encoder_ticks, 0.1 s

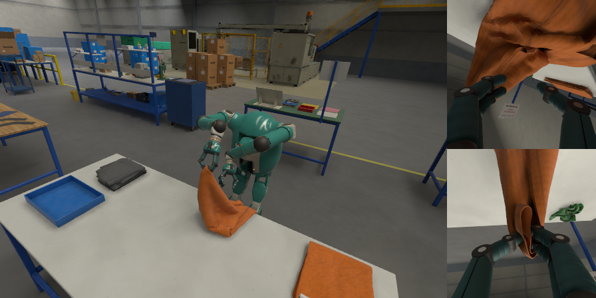R joints 108 26 -61 59 61 -78 -38, 691 22 346, 64 10 -76, -9 99 6, 0, tips 0 -4 141, 12 6 144, -12 6 145. L joints 108 16 -109 108 47 -111 79, 478 41 134, 82 42 -39, -56 76 -34, 50, tips 0 34 145, 12 -33 147, -12 -33 147. Torso joints 470. Base. Camera 1418 522 909, -78 -44 -45, -51 86 5
3280,2348,1356,2724,2742,1165,1614,0,0,-4,141,12,6,144,-12,6,145,3282,2229,812,3273,2579,787,2951,50,0,34,145,12,-33,147,-12,-33,147,470,0,0,2048

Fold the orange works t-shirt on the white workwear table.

3278,2353,1357,2735,2738,1169,1622,0,0,15,129,12,-11,135,-12,-12,134,3327,2186,768,3229,2652,818,2892,51,0,35,145,12,-33,147,-12,-33,147,470,0,0,2048
